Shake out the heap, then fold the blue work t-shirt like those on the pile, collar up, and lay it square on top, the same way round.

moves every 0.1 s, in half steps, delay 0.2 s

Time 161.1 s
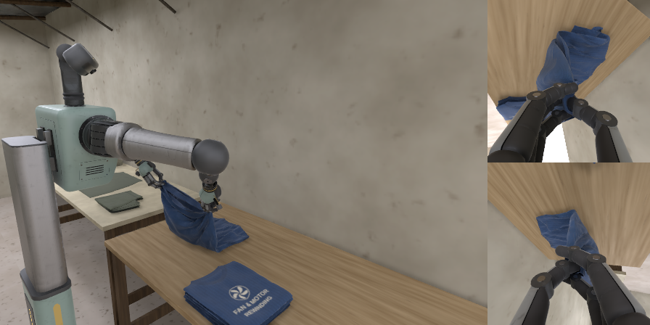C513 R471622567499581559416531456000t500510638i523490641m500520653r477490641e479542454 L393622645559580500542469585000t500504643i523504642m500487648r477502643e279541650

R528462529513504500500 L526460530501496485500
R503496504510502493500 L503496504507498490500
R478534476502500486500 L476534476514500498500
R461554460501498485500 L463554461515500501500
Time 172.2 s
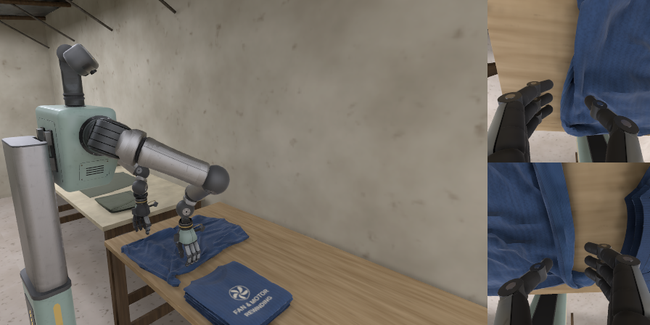C513 R442680553500600500571500429050t500465645i523533647m500533646r477533647e477573498 L370680624500600500571500430050t500535645i523467647m500467647r477467647e314569651

R501502498t500503500i500497500m500497500r500497500 L496504498t500496500i500504500m500503500r500504500
R499506497t500505500i500495500m500495500r500495500 L495508497t500495500i500505500m500505500r500505500
R498510495t500501500i500499500m500500501r500499500 L493510497t500495500i500505500m500505500r500505500
R498512495t500507499i500496500m500497500r500496500 L493510497t500499500i500501500m500501500r500501500
R499512497t500502500i500498500r500498500 L495510497t500494499i500503500m500502500r500503500
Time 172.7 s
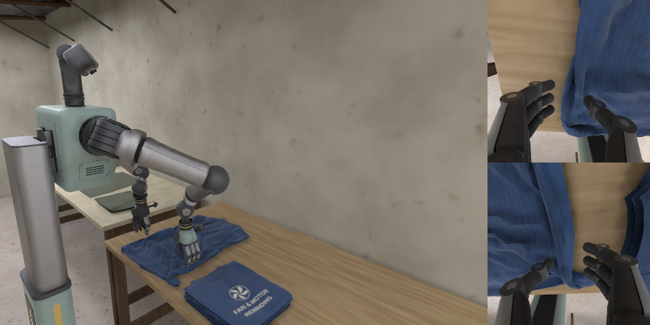C513 R442681552500600500571500429044t500468645i523530647m500530647r477530647e477573498 L370681623500600500571500430043t500531645i523471647m500471647r477471647e313570651

R499510497t500506499i500497499m500496499r500497499 L495510497t500499500i500501500m500501500r500501500
R499510497t500500501i500499500m500499500r500499500 L493510497t500497500i500502500r500501500
R499512497t500499500 L492510498t500499500m500502500r500501500
R499512497 L493512497498502499500t500499500
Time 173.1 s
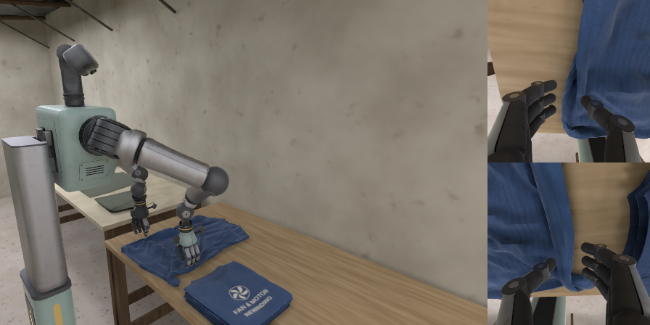C513 R442683552500600500571500429038t500472645i523527646m500528646r477527646e476574498 L368683623500600500571500430039t500528645i523473647m500472647r477473647e313571650

R499512497t500499500r500501500 L495512497t500501500
R499510497 L495512497500500500500
R498512499 L495512497
R498512499 L495512497
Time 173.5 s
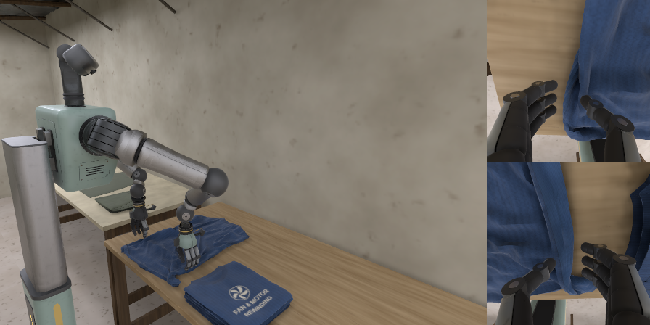C513 R442685551500600500571500430040t500470645i523528647m500528647r477528646e476575498 L367686623500600499571500429037t500528645i523474647m500473647r477474647e312572650

R499512497 L495510497
R499512497 L496512498
R499512497 L496512498
R499512497501500498500 L497512496
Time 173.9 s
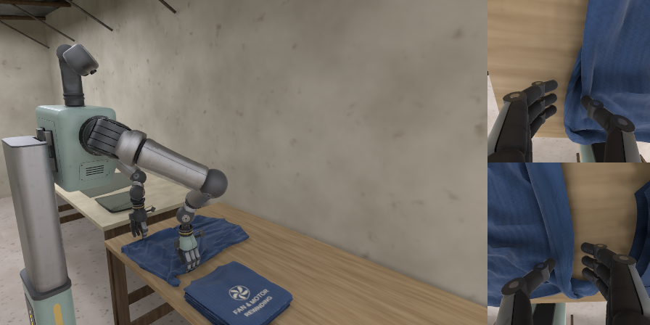C513 R442688551500600500571500430040t500470645i523528647m500528647r477528646e475576498 L366688623500600500571500429037t500529645i523474647m500474647r477474647e312573650

R499512497 L495512496
R498512499 L495512496
R500512500 L496512498
R498512499 L498512499
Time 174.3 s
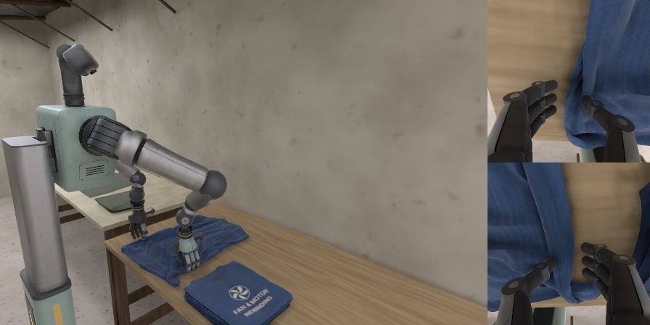C513 R442690551500600500571500430040t500470645i523528647m500528647r477528646e474578498 L366690622500600500571500429037t500529645i523474647m500474647r477474647e312574649

R498512499 L498512499
R498510499 L498510499
hold
Lt500499500
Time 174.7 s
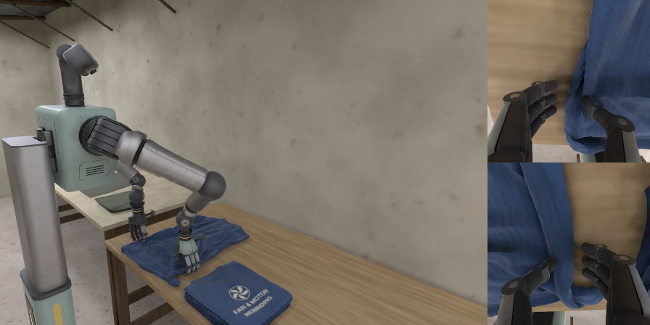C513 R442692551500600500571500430040t500470645i523528647m500528647r477528646e474579499 L365693622500600500571500429037t500529645i523474647m500474647r477474647e312575649

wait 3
R499504497 L499504497
hold
R498506499
R500506500 L498504499
